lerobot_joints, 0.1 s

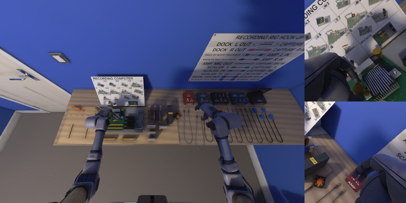R joints -7 27 123 29 -75 0, 432 -331 246, 0 0 -100, 96 26 0, 62, tips 15 8 124, 24 85 125, 5 85 125, -11 40 66, -27 38 59. L joints -2 15 90 17 -51 -4, 465 360 84, -1 1 -100, -100 5 1, 9, tips 15 -30 124, 22 -63 126, 5 -43 68, -11 -40 60, -27 -38 54. Torso joints 776. Base. Head 0 66. Camera 220 0 926, 41 0 -91, 0 -100 0
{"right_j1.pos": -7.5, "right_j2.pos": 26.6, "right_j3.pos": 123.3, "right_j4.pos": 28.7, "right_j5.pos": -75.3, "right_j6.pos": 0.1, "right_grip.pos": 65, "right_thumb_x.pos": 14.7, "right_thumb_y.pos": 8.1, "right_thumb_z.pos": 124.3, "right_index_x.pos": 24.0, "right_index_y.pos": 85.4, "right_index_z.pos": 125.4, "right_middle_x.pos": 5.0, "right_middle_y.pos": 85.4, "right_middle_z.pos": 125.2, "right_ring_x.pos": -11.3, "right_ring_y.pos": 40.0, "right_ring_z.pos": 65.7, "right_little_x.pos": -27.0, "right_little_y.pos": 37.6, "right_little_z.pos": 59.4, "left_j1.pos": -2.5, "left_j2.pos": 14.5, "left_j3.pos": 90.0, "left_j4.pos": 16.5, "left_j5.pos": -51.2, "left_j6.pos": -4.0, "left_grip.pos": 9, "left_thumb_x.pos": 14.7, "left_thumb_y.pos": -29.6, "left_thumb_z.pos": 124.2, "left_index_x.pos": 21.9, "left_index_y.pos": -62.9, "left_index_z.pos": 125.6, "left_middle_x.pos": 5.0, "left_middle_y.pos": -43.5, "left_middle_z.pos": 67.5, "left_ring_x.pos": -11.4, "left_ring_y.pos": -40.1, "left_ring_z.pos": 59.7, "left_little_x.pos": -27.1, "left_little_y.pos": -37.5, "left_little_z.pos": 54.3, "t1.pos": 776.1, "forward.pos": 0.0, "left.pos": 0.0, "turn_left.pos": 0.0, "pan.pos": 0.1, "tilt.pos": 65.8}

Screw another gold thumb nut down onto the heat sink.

{"right_j1.pos": -7.5, "right_j2.pos": 26.5, "right_j3.pos": 123.3, "right_j4.pos": 28.6, "right_j5.pos": -75.3, "right_j6.pos": 0.1, "right_grip.pos": 64, "right_thumb_x.pos": 14.8, "right_thumb_y.pos": 8.3, "right_thumb_z.pos": 124.3, "right_index_x.pos": 24.2, "right_index_y.pos": 85.4, "right_index_z.pos": 125.4, "right_middle_x.pos": 5.0, "right_middle_y.pos": 85.2, "right_middle_z.pos": 125.2, "right_ring_x.pos": -11.3, "right_ring_y.pos": 40.0, "right_ring_z.pos": 65.8, "right_little_x.pos": -27.1, "right_little_y.pos": 37.7, "right_little_z.pos": 59.3, "left_j1.pos": 2.1, "left_j2.pos": 22.2, "left_j3.pos": 86.0, "left_j4.pos": 45.5, "left_j5.pos": -59.2, "left_j6.pos": -41.4, "left_grip.pos": 0, "left_thumb_x.pos": 16.4, "left_thumb_y.pos": -43.7, "left_thumb_z.pos": 120.5, "left_index_x.pos": 20.8, "left_index_y.pos": -48.6, "left_index_z.pos": 120.8, "left_middle_x.pos": 5.0, "left_middle_y.pos": -43.5, "left_middle_z.pos": 64.5, "left_ring_x.pos": -11.4, "left_ring_y.pos": -41.1, "left_ring_z.pos": 56.7, "left_little_x.pos": -27.1, "left_little_y.pos": -38.5, "left_little_z.pos": 52.3, "t1.pos": 776.0, "forward.pos": 0.0, "left.pos": 0.2, "turn_left.pos": 0.0, "pan.pos": 0.1, "tilt.pos": 65.8}
